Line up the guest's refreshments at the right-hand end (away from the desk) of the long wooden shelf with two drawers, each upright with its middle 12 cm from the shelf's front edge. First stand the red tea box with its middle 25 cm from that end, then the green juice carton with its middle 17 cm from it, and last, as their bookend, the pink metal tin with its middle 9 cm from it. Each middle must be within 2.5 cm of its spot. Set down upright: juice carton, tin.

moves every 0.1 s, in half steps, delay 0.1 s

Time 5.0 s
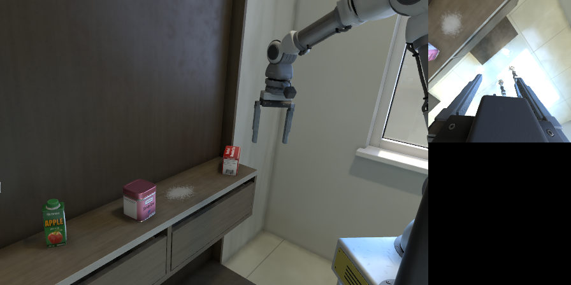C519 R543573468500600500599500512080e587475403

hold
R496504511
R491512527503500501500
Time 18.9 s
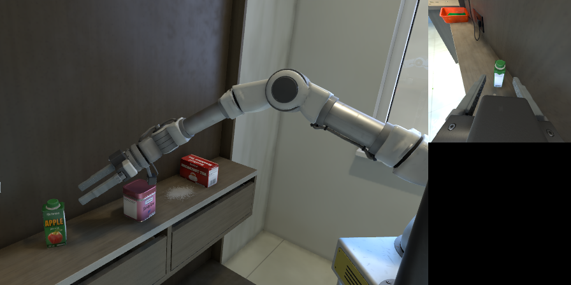C519 R419602427421553468462500593062e539527420

R456522481
R444526476500498500500
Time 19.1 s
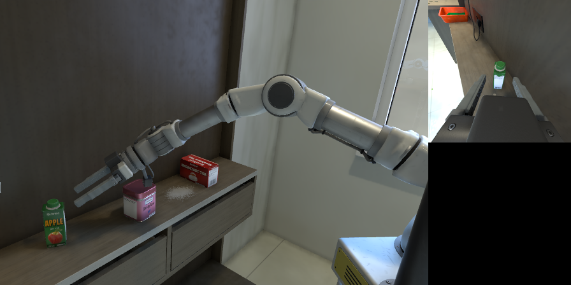C519 R416604425422553468462500593062e537529419

R449530478
R461530483501500502496
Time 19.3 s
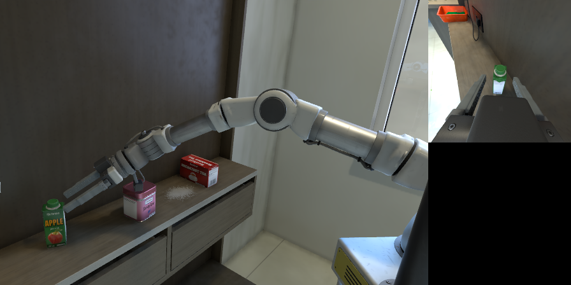C519 R410607423422553467461500592062e533536415

R471530490
R473534491500500500489
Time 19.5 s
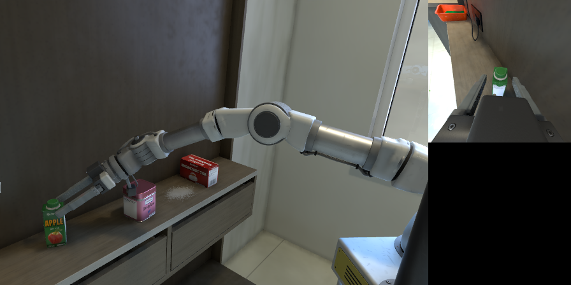C519 R407610421422553467461500592058e530543413

R479530492
R480526492
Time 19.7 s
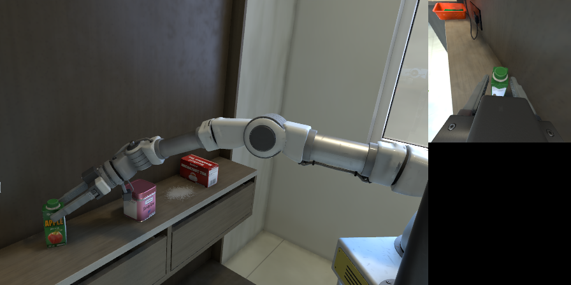C519 R404613420422553467461500592048e529550411

R488514497
hold
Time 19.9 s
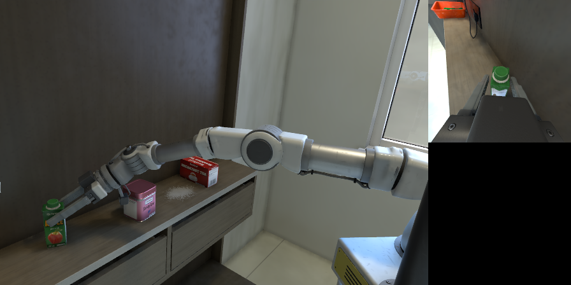C519 R402616419422553467461500592048e528556410

hold
R500500500
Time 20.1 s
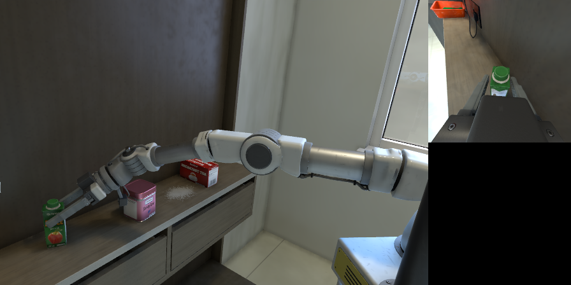C519 R402616419422553467461500592048e528558409

R500500500500500500495
R500500500
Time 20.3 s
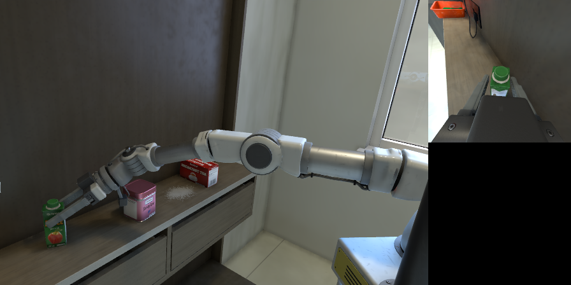C519 R402616419422553467461500592047e528558409

R500500500500500500495
hold
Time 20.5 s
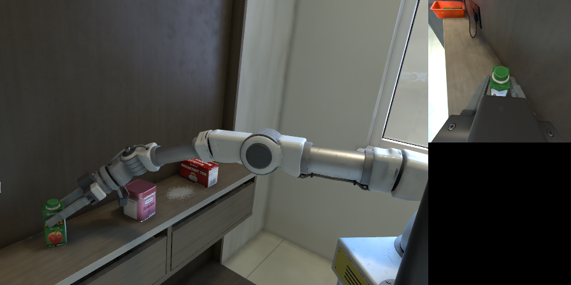C519 R402616419422553467461500592038e528558409

R500500500500500500495
hold
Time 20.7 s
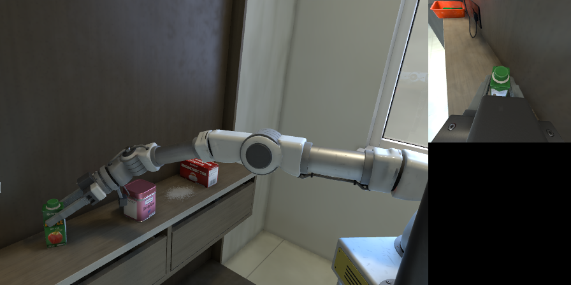C519 R402616419422553467461500592037e528558409

hold
hold
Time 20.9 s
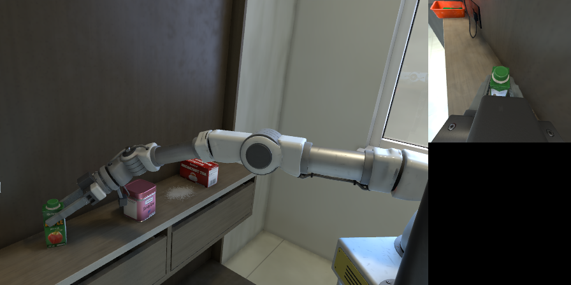C519 R402616419422553467461500592037e528558409

R502482499500500500495
R505460502
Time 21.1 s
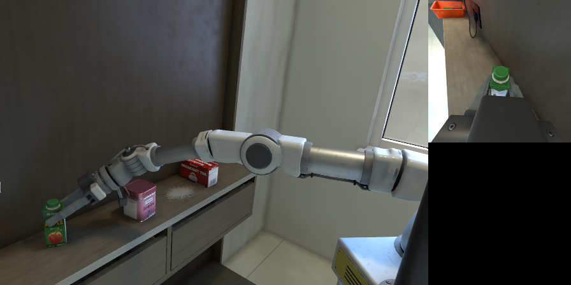C519 R402616419422553467461500592037e528558409

R512430512501502502500
R524418526500506500500
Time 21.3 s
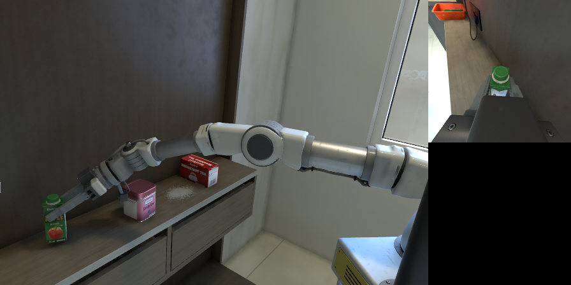C519 R403611420422553467461500592037e528553410

R536414547500510500500e533392527
R546420569500514500500
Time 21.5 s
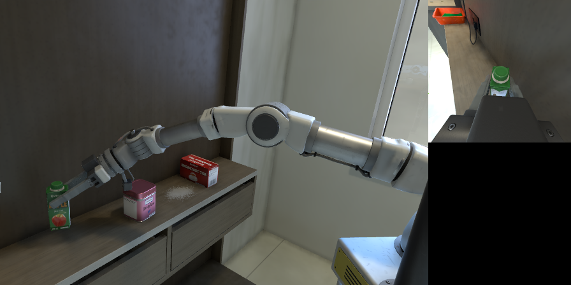C519 R405602423421553469464500593037e529543411

R550428582500518500500
R552432586500520500500
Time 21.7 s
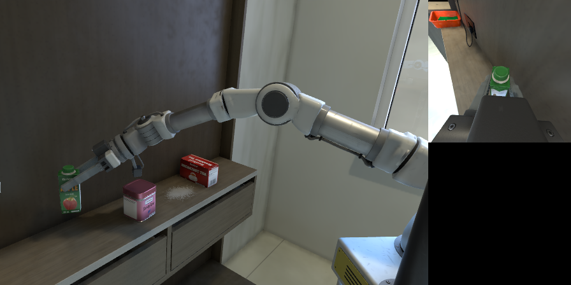C519 R410594431419553474469500595037e534532414

R556440589500520500500
R556448591500522500500
